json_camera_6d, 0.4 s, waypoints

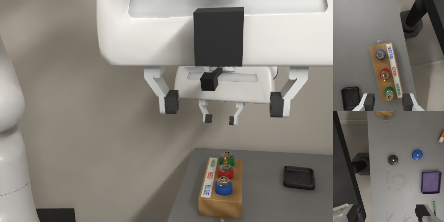R 48 -9 299, 6 92 39, 98 3 -21, 80. L 110 14 701, -7 100 3, -91 -8 41, 40. Camera 365, -3 -96 -26
{"right": {"position": [0.048, -0.009, 0.299], "rotation": [0.207, -0.395, 0.895, 0.977, 0.030, -0.213], "gripper": 0.080}, "left": {"position": [0.110, 0.014, 0.701], "rotation": [-0.414, -0.007, -0.910, -0.907, -0.077, 0.413], "gripper": 0.040}}

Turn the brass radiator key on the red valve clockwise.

{"right": {"position": [0.048, -0.009, 0.299], "rotation": [0.207, -0.395, 0.895, 0.977, 0.029, -0.213], "gripper": 0.080}, "left": {"position": [0.091, -0.019, 0.693], "rotation": [-0.412, -0.010, -0.911, -0.908, -0.082, 0.412], "gripper": 0.040}}
